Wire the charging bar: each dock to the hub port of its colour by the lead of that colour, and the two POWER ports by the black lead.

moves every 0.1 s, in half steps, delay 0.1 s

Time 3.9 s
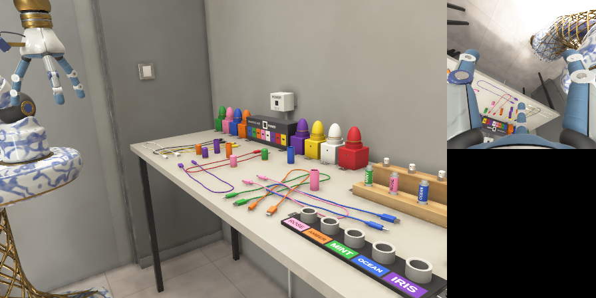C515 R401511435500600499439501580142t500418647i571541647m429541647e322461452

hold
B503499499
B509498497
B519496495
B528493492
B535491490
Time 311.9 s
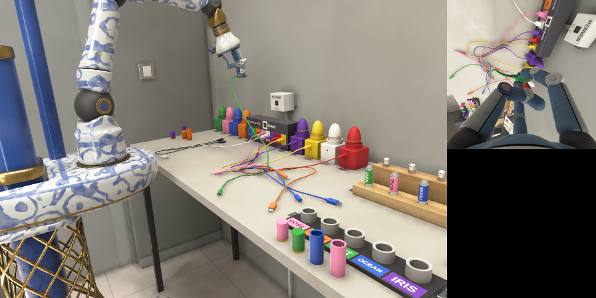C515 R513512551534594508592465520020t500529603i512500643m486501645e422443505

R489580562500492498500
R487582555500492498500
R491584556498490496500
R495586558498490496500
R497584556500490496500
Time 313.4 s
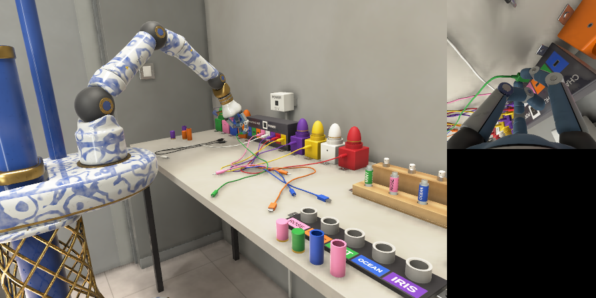C515 R516576600537592512582461542020t500528603i512500643m486501645e442476545

R521502515
R512500509
R506500502
R504500500
hold
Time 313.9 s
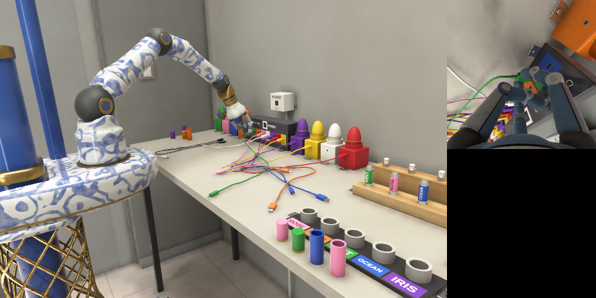C515 R519577602538592513582460542020t500529603i512500643m486501645e444479546

hold
R500498500
hold
hold
hold
R500496504
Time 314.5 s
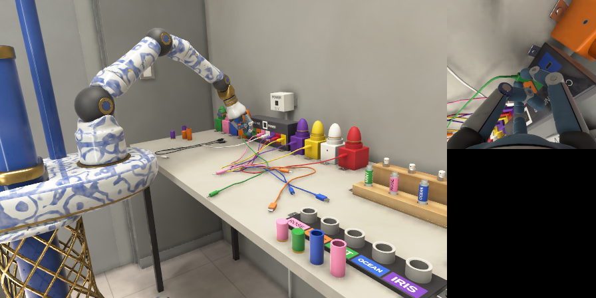C515 R519577602538592514582460542020t500529603i512500643m486501645e444479546

R500494508498502498500
R504496508
R510498508
R514500509
R512502509
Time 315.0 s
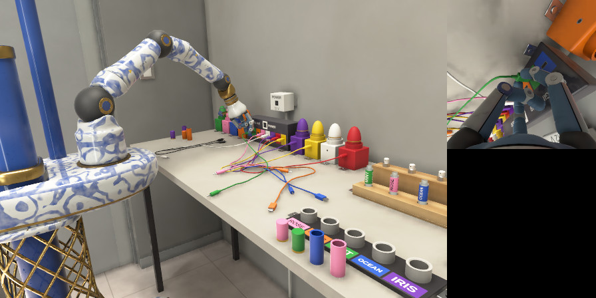C515 R521576604539591512582460541020t500529603i512500643m486501645e444480547

R510500506
R510498506
hold
R506500502
hold
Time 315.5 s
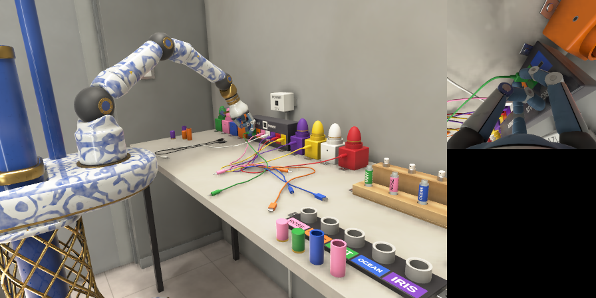C515 R522576605538591512582460541020t500529603i511498642m485499644e445482548

hold
R510504502510500492500
R516504505517502485500
R516502505507500478500
R514500507497500478500
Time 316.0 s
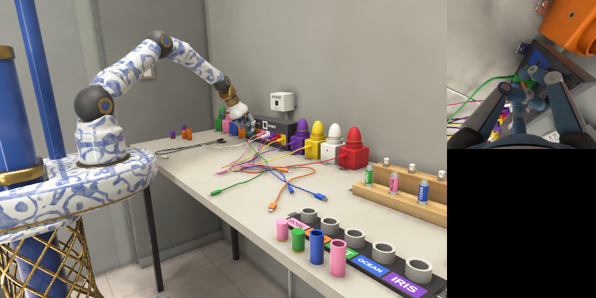C515 R524576606546587518578451538021t500529603i512495641m485497643e442481548

R512502507504500490500
R510500502514500503500
R506500496508500502500
R498500496498500498500
R496500498494500496500
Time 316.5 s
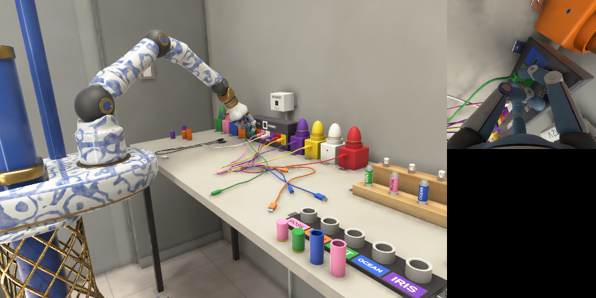C515 R524576606549585521576447537021t500529603i512496642m486497643e442480548

R496498496
hold
hold
hold
R498500496
R494502494
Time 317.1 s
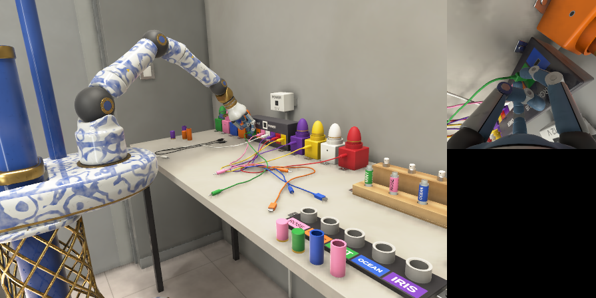C515 R524576605550584519576447538020t500529603i512499643m486500644e440479549

hold
hold
hold
Ri511507499m490506499
Ri511506498m489506498
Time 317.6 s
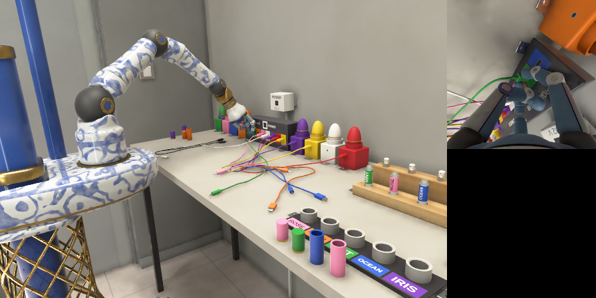C515 R523577605550585519576447538022t500529603i513502643m486503644e439479549

Ri511506498m489506498
Ri507505501m494504501
Ri499503504m502502503
Ri495502504m506501503
Ri493500503m507500503
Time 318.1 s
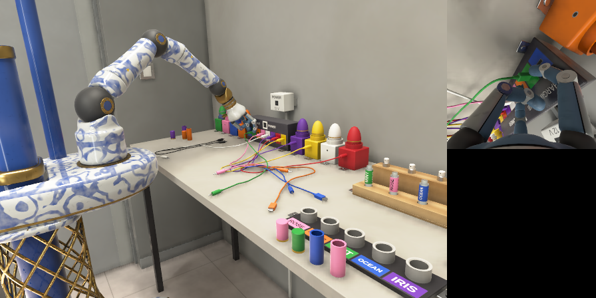C515 R523577605550584519576447538035t500529603i522510645m479510645e439479549

hold
hold
hold
R481490487500504500500
R459480472500510500500
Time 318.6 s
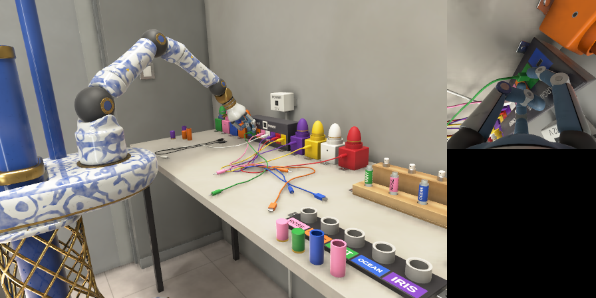C515 R522576604550585518576447537029t500529603i517509646m483510647e438478549

R449464445502524502500
R456454422500538502500
R470454406500546502500
R485458401500550504500
R493468396500554504500
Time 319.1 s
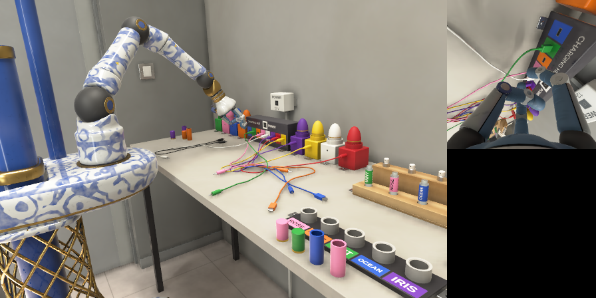C515 R512566583552585503585448510029t500529603i517509646m483510647e423466546

R495476396500556504500
R497482400500556502500
R499486400500558502500
R499488400500558504500
R499490400502558504500
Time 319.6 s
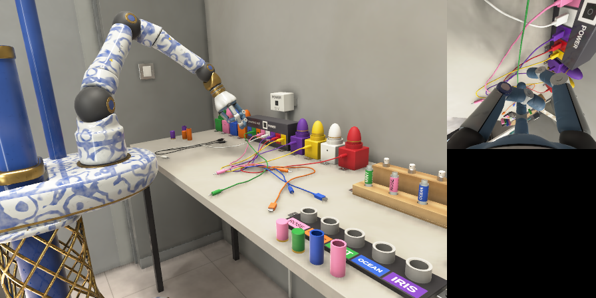C515 R511561556545587479580450467029t500529603i517509646m483510647e419463544

R501490400502560502500
R501492400502560502500
R501492402502560502500
R501492400502560502500
R501494400502558502500
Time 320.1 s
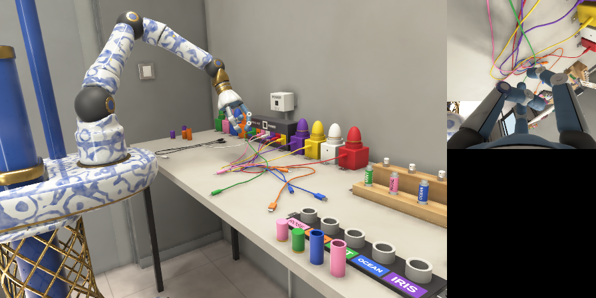C515 R511559529526588461552453428029t500528603i517509646m483510647e424464543

R503494398502558500500
R503494396502558500500
R503496394502556500500
R503498392502554500500
R501498388502554500500
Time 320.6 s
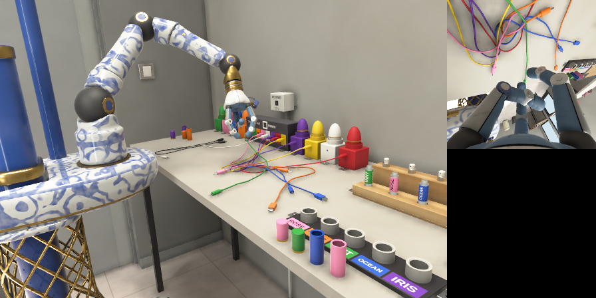C515 R511558501504589455509455411029t500529603i517509646m483510647e436466539

R499502388502552498500
R499506386502548498500
R501516386502544498500
R501524394502538498500
R500524418500526500500
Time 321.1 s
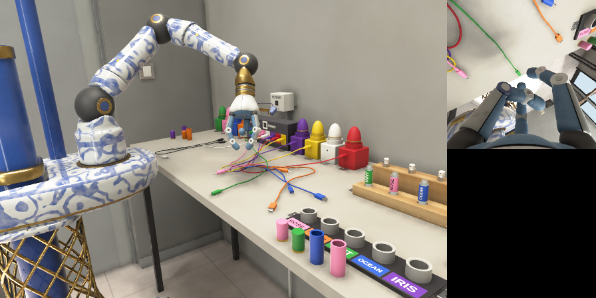C515 R510561474487590459473457414029t500529603i517509646m483510647e449469532

R499516446500512500500
R497508474500504498500
R498502492
R500500500498500500500
hold
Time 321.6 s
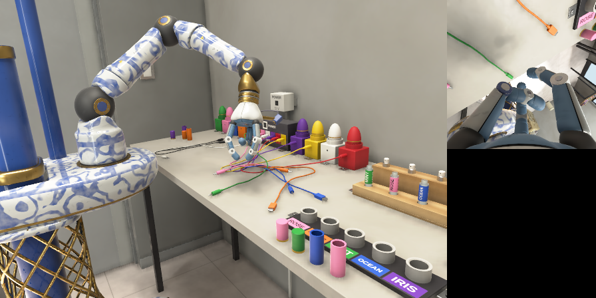C515 R510564465484591461465458416029t500528603i517509646m483510647e457472527

hold
hold
B498506499
B494516498
B491524497
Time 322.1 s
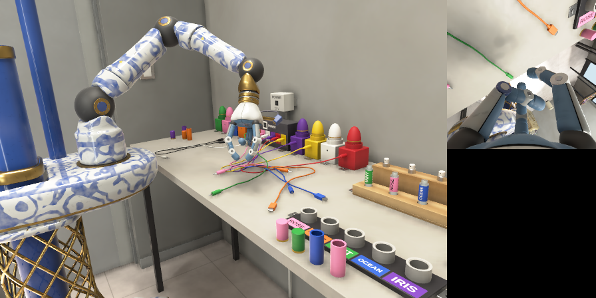C515 R508564466483590461465457417029t500529603i517509646m483510647e455472529

B490525498
B493518498
R502500498
hold
hold
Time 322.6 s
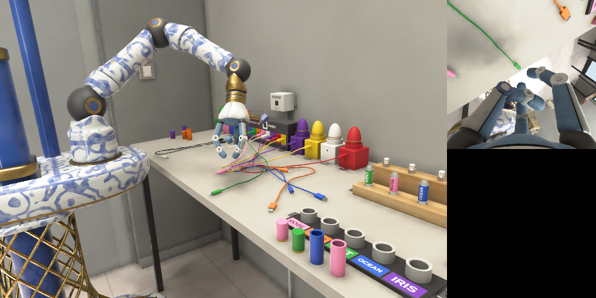C515 R501564470483590461464457417029t500529603i517509646m483510647e449472533

hold
hold
hold
hold
R506520492
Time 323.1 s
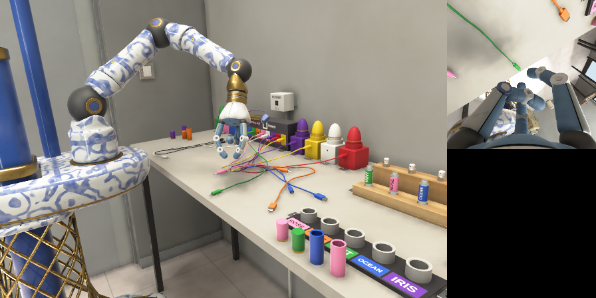C515 R501564470483590461464457417029t500529603i517509646m483510647e449472533

R515538477502500498500
R539534446506500496500
R558518417512500495500
R569510399514498495500
R571508397514498493500
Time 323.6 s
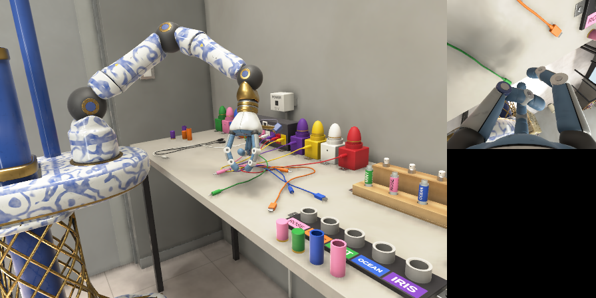C515 R513571455485593467463464414029t500528603i517509646m483510647e461479519

R569516403514498493500
R562526413512498493500
R539536444508498494500
R515538479
R502524498
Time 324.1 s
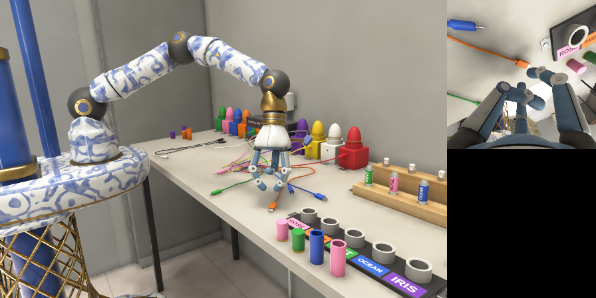C515 R525578438489596476463474411029t500529603i517509646m483510647e471489499

R502508500500500498500
hold
R500498500
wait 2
Ri501501501m499501500
hold
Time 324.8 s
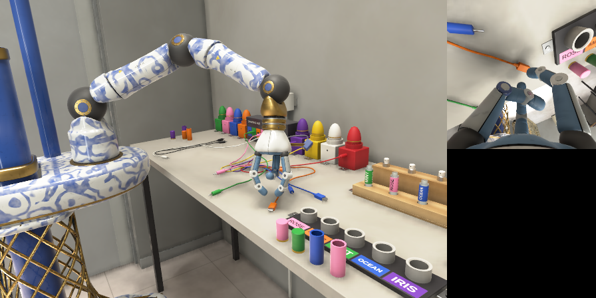C515 R525579438490597476463474411029t500529603i517509646m483510647e471489499

hold
hold
hold
hold
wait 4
R504508500
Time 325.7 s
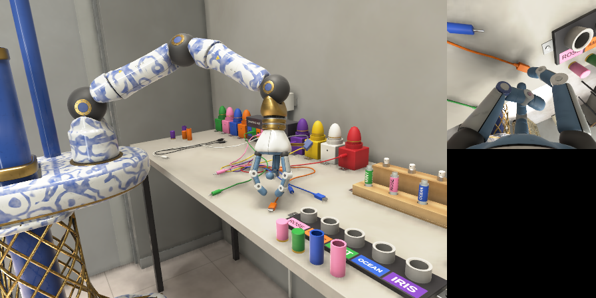C515 R525579438490597476463474411030t500529603i518510647m482510647e471489499

R506516502
R506524502500502500500
R502526500
R500524500
R500520500
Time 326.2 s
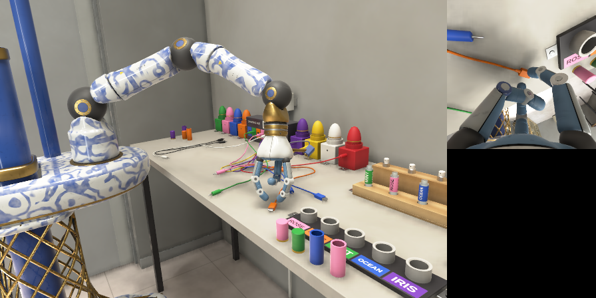C515 R526584438490597476462474411030t500529603i518510647m482510647e473493499

R500514500
R500508500
hold
hold
hold
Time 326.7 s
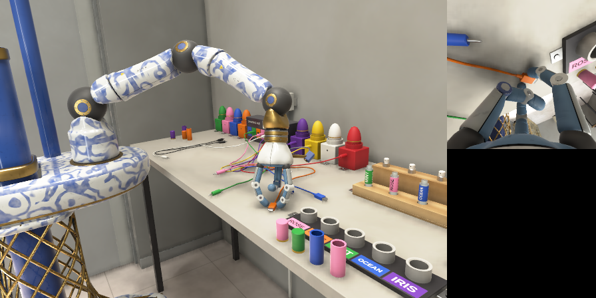C515 R526587438490597476462474411030t500529603i518510647m482510647e473494499

R500500500
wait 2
R500502500m499500500
R500504500m499500499
Ri500501499m498500499
Ri501501499
Ri501501499m499500500
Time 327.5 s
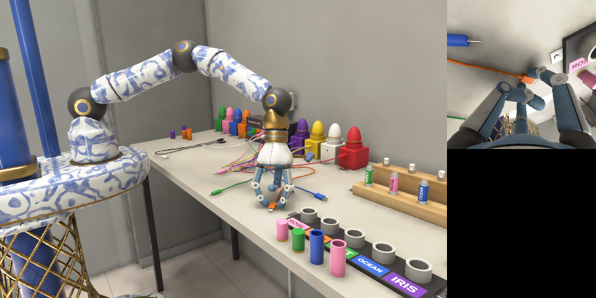C515 R527587438490597476462474411031t500529603i518510646m482511646e474494499

Ri502501500m499500502
hold
R500498500i500500501m499499504
hold
hold
Rm497500501
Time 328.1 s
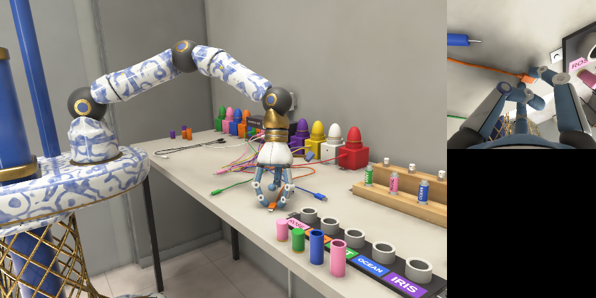C515 R526587438490597476462474411031t500529603i519511647m483510648e473494499

R500500500m496501499
Rm495502497
Rm494503497
Rm500501499
Rm502499501
